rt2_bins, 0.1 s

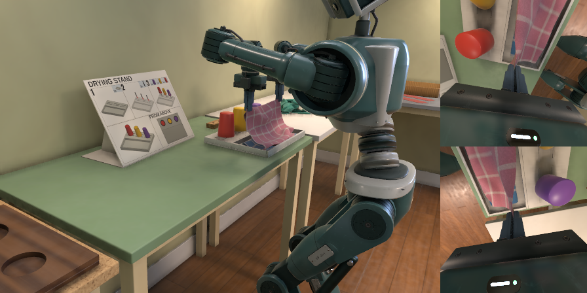R 398 -336 158, -1 0 -100, 100 -1 -1, 2. L 406 -73 160, 1 -1 -100, -100 1 -1, 2. Base. Camera -199 1097 436, 50 -81 -31, -84 -53 3

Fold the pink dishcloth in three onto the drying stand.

0 137 128 120 128 128 128 252 137 128 120 128 128 128 253 128 128 128
